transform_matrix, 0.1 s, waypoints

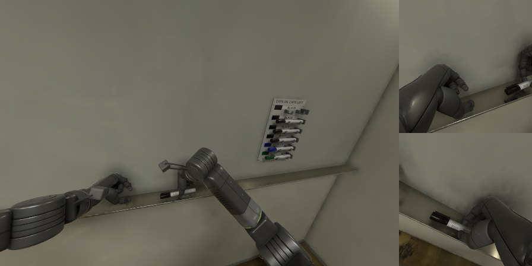R 634 -101 827, -1 15 -99, 100 -3 -2, 3, tips 15 34 124, 16 59 125, 7 44 69, -10 40 61, -20 39 55. L 631 79 856, 29 -53 -80, -94 0 -34, 12, tips 15 -28 124, 15 -66 125, 7 -44 74, -10 -40 66, -21 -39 60. Base. Head -17 6. Camera 226 -27 1232, 89 -29 -35, -28 -96 8
right matrix: 0.035 0.999 -0.014 0.634 0.988 -0.032 0.150 -0.101 0.150 -0.019 -0.989 0.827; gripper: 0.003; thumb: 0.015 0.034 0.124; index: 0.016 0.059 0.125; middle: 0.007 0.044 0.069; ring: -0.010 0.040 0.061; little: -0.020 0.039 0.055
left matrix: -0.183 -0.940 0.287 0.631 -0.849 0.004 -0.528 0.079 0.495 -0.340 -0.800 0.856; gripper: 0.012; thumb: 0.015 -0.028 0.124; index: 0.015 -0.066 0.125; middle: 0.007 -0.044 0.074; ring: -0.010 -0.040 0.066; little: -0.021 -0.039 0.060
base: 0.000 0.000 0.000
head: -0.300 0.101

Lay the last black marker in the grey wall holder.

right matrix: 0.011 0.997 0.082 0.632 0.989 -0.024 0.147 -0.101 0.149 0.080 -0.986 0.841; gripper: 0.000; thumb: 0.016 0.043 0.121; index: 0.017 0.050 0.122; middle: 0.007 0.044 0.066; ring: -0.010 0.040 0.058; little: -0.020 0.039 0.053
left matrix: -0.181 -0.943 0.280 0.631 -0.854 0.009 -0.519 0.079 0.487 -0.333 -0.807 0.856; gripper: 0.013; ring: -0.010 -0.040 0.067
base: 0.000 0.001 0.000
head: -0.294 0.104
